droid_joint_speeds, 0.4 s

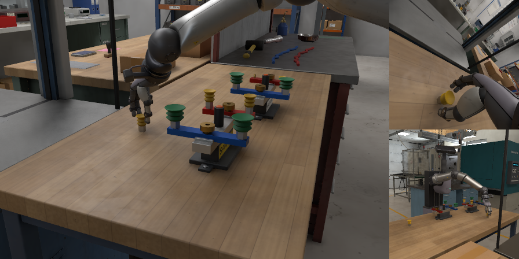R joints 111 -3 20 55 115 49 -92, 674 -103 921, 0 0 -100, 76 -65 0, 46, tips 13 10 105, 20 69 106, 5 69 105, -8 34 55. Torso joints 775. Base. Camera 333 636 1204, 25 -90 -37, -96 -28 2

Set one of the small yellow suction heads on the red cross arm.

[-0.02, 0.00, 0.00, -0.01, -0.01, 0.00, 0.01, 0.43, 0.000, 0.000, 0.000, 0.000, 0.000, 0.000, 0.000, 0.000, 0.000, 0.000, 0.000, 0.000, 0.000, 0.000, 0.000, 0.000]
